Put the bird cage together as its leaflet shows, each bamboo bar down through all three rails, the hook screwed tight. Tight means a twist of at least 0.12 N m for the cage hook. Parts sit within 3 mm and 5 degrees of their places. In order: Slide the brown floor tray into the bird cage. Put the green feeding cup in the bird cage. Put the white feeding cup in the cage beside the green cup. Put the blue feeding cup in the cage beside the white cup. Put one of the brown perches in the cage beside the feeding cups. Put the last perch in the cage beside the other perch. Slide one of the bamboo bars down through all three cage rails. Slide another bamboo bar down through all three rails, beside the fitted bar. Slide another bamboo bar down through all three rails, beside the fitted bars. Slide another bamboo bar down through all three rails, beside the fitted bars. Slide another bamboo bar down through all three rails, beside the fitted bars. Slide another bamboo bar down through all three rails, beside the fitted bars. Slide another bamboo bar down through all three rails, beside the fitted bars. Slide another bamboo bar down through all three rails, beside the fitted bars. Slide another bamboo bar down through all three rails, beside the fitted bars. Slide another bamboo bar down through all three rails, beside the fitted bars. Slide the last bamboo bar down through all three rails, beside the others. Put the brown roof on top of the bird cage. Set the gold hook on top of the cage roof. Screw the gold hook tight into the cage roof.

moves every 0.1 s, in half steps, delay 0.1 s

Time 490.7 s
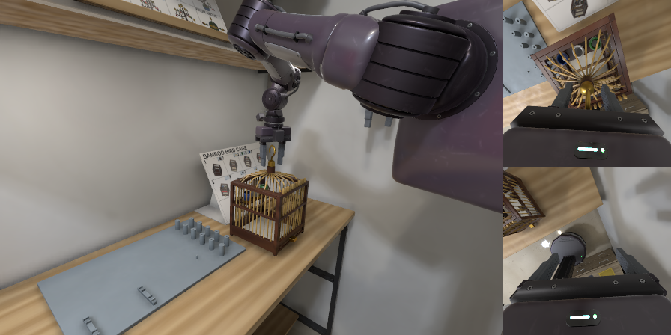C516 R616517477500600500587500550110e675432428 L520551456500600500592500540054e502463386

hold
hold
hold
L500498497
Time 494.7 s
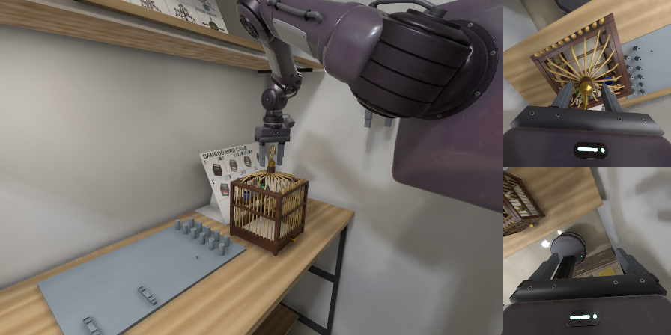C516 R616517476500600500587500550110e674432428 L520552456501600500408501460054e507454385

L500498497500476500500
L500498497500434500500
L499498498500408500500
L497500497499400498500
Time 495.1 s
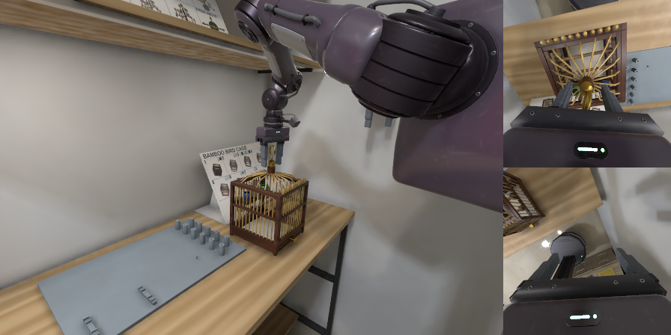C516 R617517477500600500587500550110e675432428 L520552456500600500433501426054e505457385

L499500496499398498500
L499498496500398500500
L501498494500398500500e498512504
L502498496500398500500e504504505
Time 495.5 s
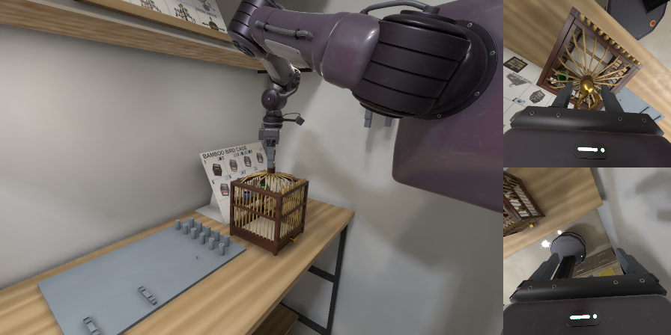C516 R616517477500600500587500550110e675432428 L520552456501600501505500400054e502462385

L500498497500400500500e507500505
L499500496499398498500e507502505
L499498496499398498500e504504505
L500498497499398498500e505500503
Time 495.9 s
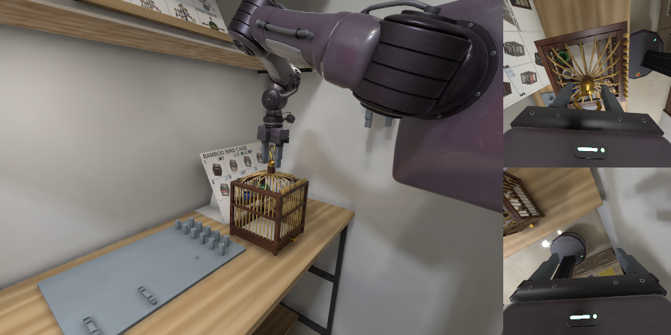C516 R617517477500600500587500550110e675432428 L520551456500600500574500433054e502462385

L499500496500398500500
L499500496500398500500e504504505
L499500496499398498500e505498503
L500496497499398498500e505500503
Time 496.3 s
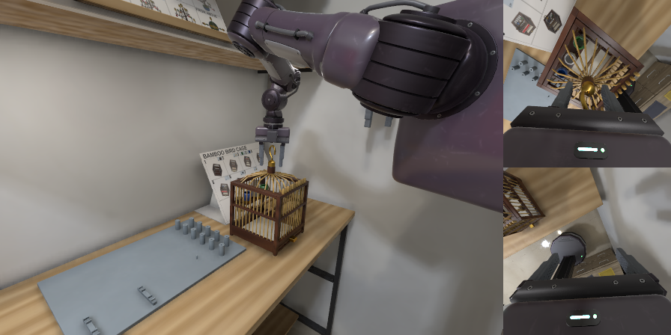C516 R616517477500600500587500550110e675431428 L520552456500600500600500505054e502462385

L500498497500422500500
L499498496500464500500
L499500496
L499500498502500499500
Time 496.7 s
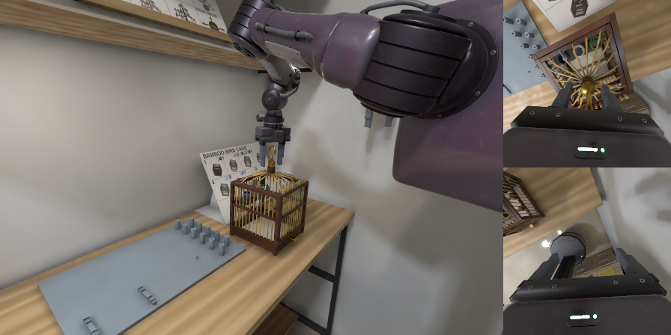C516 R616517477500600500587500550110e675432428 L520552456501600500592500540054e502463385

L500498497502500499467
L499498496
hold
hold
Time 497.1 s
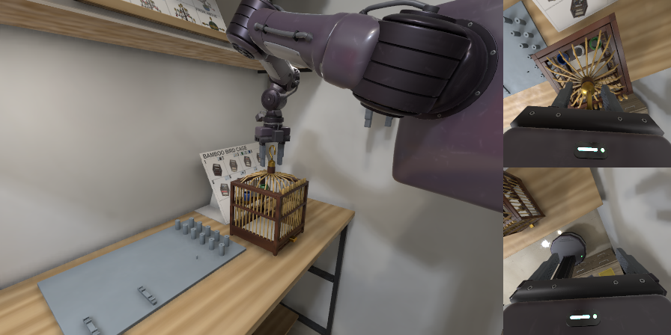C516 R616517477500600500587500550110e675432428 L520552456501600501592499540054e502463385

hold
hold
hold
hold
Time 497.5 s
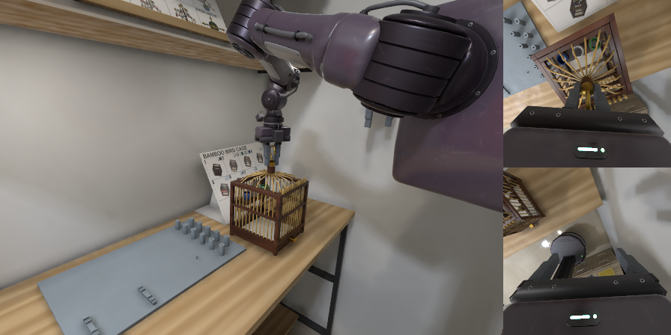C516 R617517477500600500587500550110e675432428 L520552456501600501592499540025e502463385

L498500494501524502500
L498500494501566502496
L498500494501594502500e518480506
L498500494500602503500
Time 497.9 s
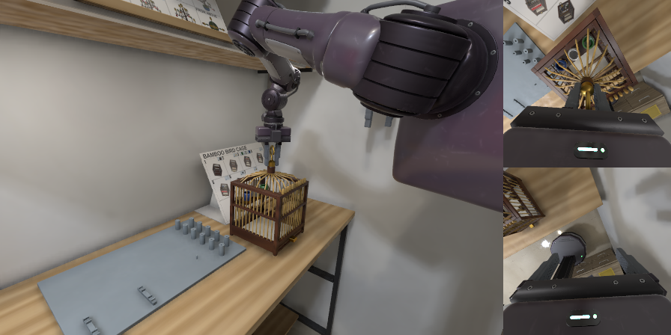C516 R617517477500600500587500550110e675432428 L520552456501600501600499499025e503460385

L498500494500602503500
L498500494501602502500e521476504
L498498494501604502500e517484505
L498498494501604502500
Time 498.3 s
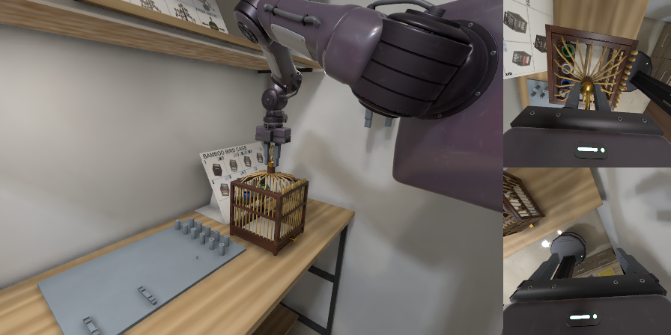C516 R617517477500600500587500550110e674432428 L520552456501600501577500436025e505456385

L496500495501604502500e507500505
L496500495501602502500e504504505
L496500495501602502500e504504505
L496500495501602502500e504504505
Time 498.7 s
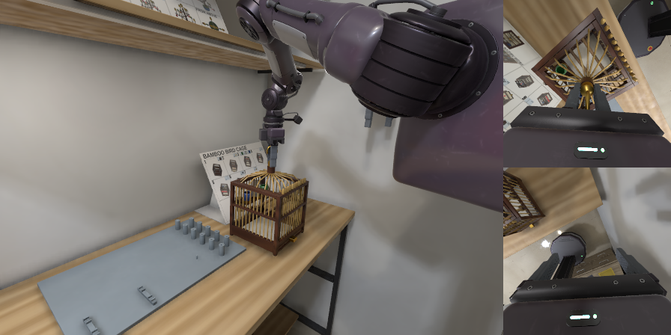C516 R617517477500600500587500550110e674432428 L520552456501600500498500400024e506455385

L496500495501602502500e502508506
L496500495501604502500
L496500495501604502500e505500503
L496500495501602502500e501508504
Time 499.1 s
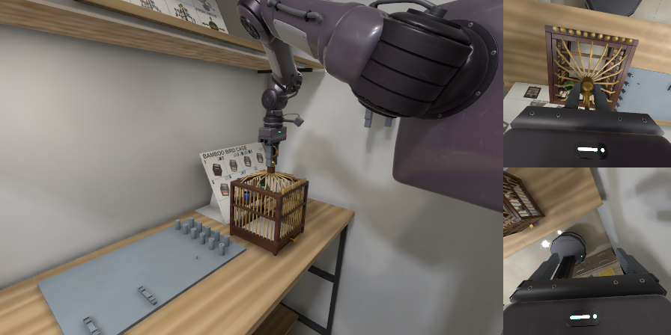C516 R617517477500600500587500550110e674431428 L520552456501600500428501431024e507454385

L497500497501578502500
L497500497501536502500
hold
L496498495502500499500
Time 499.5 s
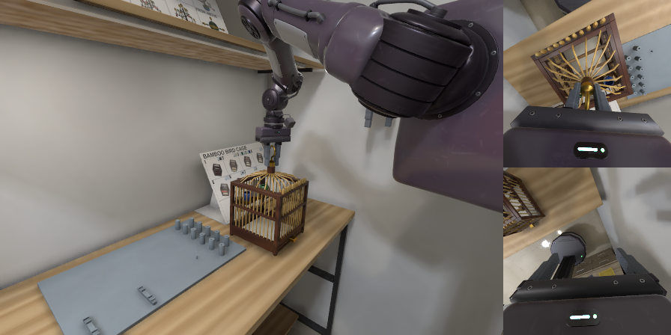C516 R617517477500600500587500550110e674432428 L520552456500600500408500461024e507454385

hold
L497500497500500500500
hold
L499500496
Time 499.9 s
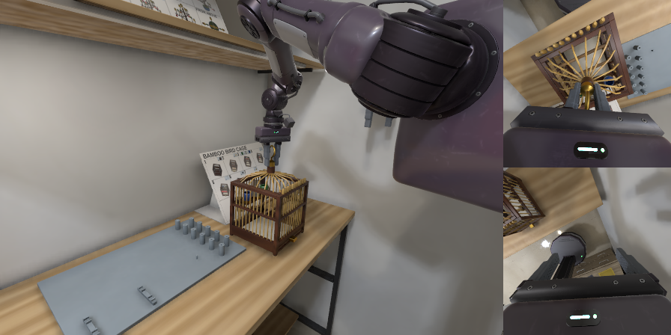C516 R616517477500600500587500550110e674432428 L520552456501600500408501461024e507454385

L498500494500498500530
hold
hold
hold
hold
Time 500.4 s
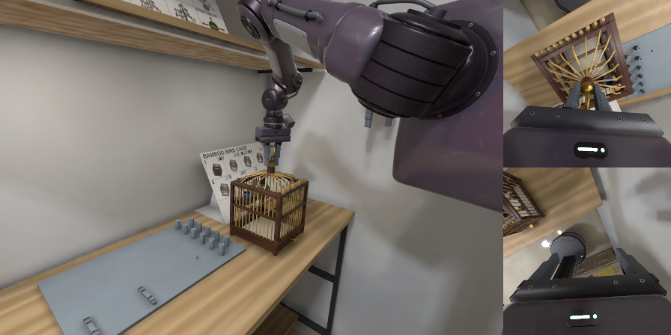C516 R617517477500600500587500550110e674432428 L520552456500600500408500461031e507454385

hold
L500498497
hold
L502498499500488500500
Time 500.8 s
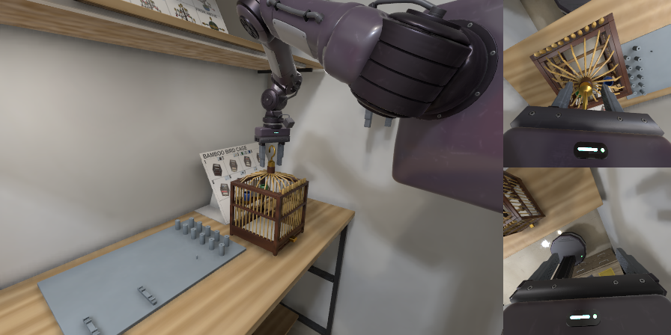C516 R616517477500600500587500550110e674432428 L519552456500600500408501460054e507454385

L500498497500448500500
L499498496502412499500
L498500494502400499500
L499500496499398498500
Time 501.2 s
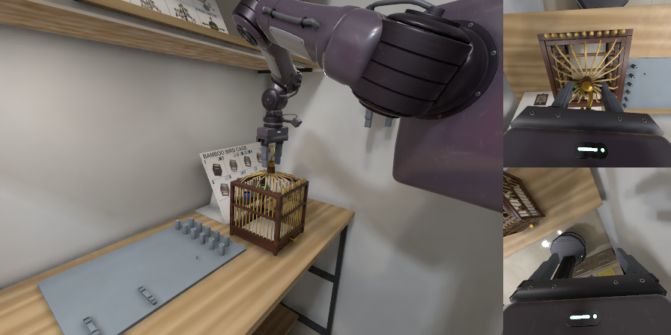C516 R616517477500600500587500550110e675432428 L520552456500600501443501418054e503459385

L500500497499398498500
L500498497499398498500e498520507
L499498496499398498500e505504506
L499498496500398500500e505502506
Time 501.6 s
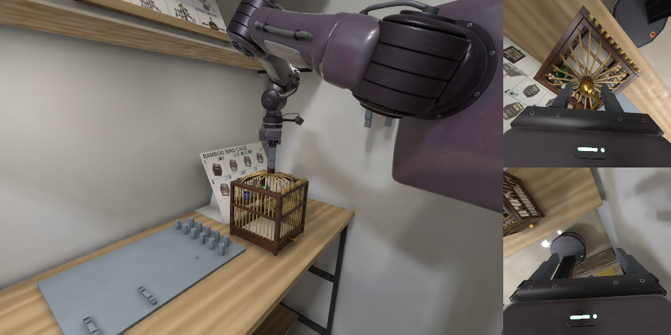C516 R616517477500600500587500550110e675432428 L519552456501600501519500402054e502462385

L501498494500398500500e503508507
L499500496499398498500e507502505
L497500497499398498500e507502505
L500498497499398498500e505504506
